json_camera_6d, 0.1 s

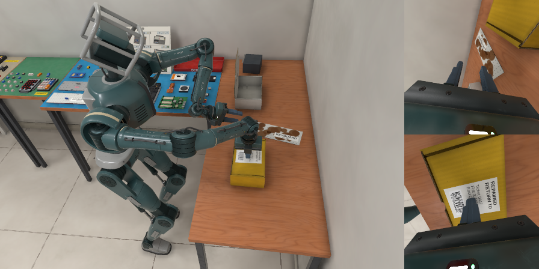R 205 92 1335, 10 61 79, 98 5 -17, 0. L 171 -82 1423, 96 14 25, -28 64 71, 40. Base. Camera 1099, -8 -71 -70
{"right": {"position": [0.205, 0.092, 1.335], "rotation": [0.144, -0.791, 0.594, 0.984, 0.053, -0.168], "gripper": 0.000}, "left": {"position": [0.171, -0.082, 1.423], "rotation": [0.062, 0.753, -0.655, -0.281, 0.643, 0.712], "gripper": 0.040}, "base": [0.000, 0.000, 0.000]}

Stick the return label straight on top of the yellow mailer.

{"right": {"position": [0.205, 0.090, 1.332], "rotation": [0.143, -0.791, 0.595, 0.985, 0.055, -0.164], "gripper": 0.000}, "left": {"position": [0.189, -0.104, 1.427], "rotation": [0.057, 0.756, -0.653, -0.339, 0.629, 0.699], "gripper": 0.040}, "base": [0.000, 0.000, 0.000]}
